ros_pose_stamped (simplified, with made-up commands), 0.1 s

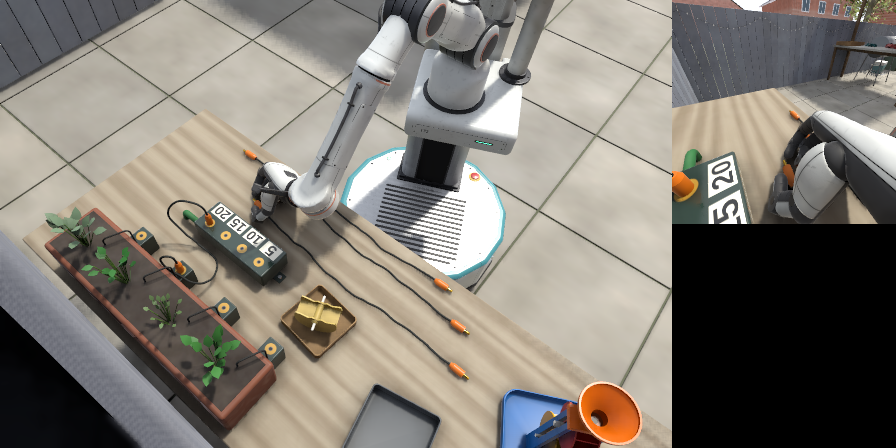R 504 -435 1, 18 -51 -84, -95 -33 0, 17, tips 24 40 154, 24 94 156, 9 62 105, -14 57 93, -30 55 84. Base. Camera 1199 -40 1086, -53 -13 -83, -26 96 1
pose: {position: {x: 0.5038, y: -0.4349, z: 0.0009}, orientation: {x: 0.781, y: -0.557, z: 0.231, w: 0.162}}
gripper: {position: 0.0169}
thumb: {thumb_x: 0.0240, thumb_y: 0.0395, thumb_z: 0.1545}
index: {index_x: 0.0242, index_y: 0.0935, index_z: 0.1564}
middle: {middle_x: 0.0092, middle_y: 0.0619, middle_z: 0.1049}
ring: {ring_x: -0.0140, ring_y: 0.0568, ring_z: 0.0935}
little: {little_x: -0.0301, little_y: 0.0555, little_z: 0.0844}
base: {forward: 0.0000, left: 0.0000, turn_left: 0.000}

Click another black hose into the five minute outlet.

pose: {position: {x: 0.4971, y: -0.4275, z: -0.0003}, orientation: {x: 0.738, y: -0.614, z: 0.216, w: 0.176}}
gripper: {position: 0.0171}
thumb: {thumb_x: 0.0233, thumb_y: 0.0399, thumb_z: 0.1539}
index: {index_x: 0.0240, index_y: 0.0930, index_z: 0.1560}
middle: {middle_x: 0.0091, middle_y: 0.0617, middle_z: 0.1045}
ring: {ring_x: -0.0141, ring_y: 0.0575, ring_z: 0.0928}
little: {little_x: -0.0306, little_y: 0.0557, little_z: 0.0842}
base: {forward: 0.0000, left: -0.0001, turn_left: 0.000}
